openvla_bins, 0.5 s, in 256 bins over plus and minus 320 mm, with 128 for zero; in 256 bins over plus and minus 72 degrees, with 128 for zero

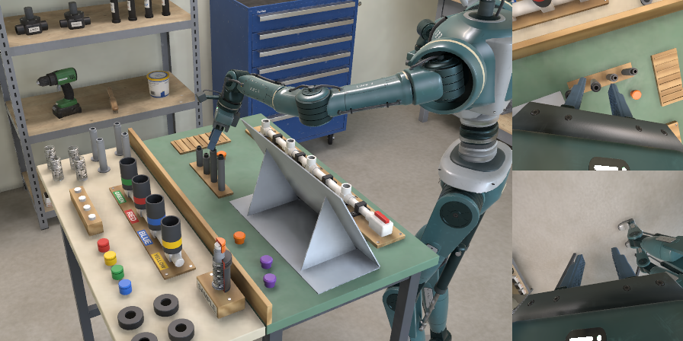R 580 -296 2115, 0 86 52, 67 38 -63, 50. L -130 -86 1767, -38 79 49, 2 -52 85, 42. Base. Camera 997, 1 -85 -52

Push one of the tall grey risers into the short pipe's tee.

128 128 128 128 128 128 116 128 142 136 128 128 128 98 128 128 128
